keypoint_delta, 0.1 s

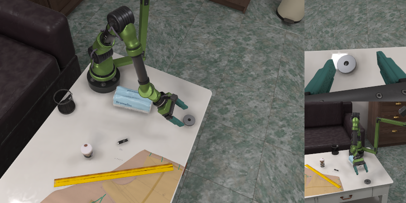R 221 998 567, 79 58 -21, -25 0 -97, 84. Camera 1091, 7 84 54, 100 -8 0

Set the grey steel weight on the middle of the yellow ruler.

R521497520500498506505499505
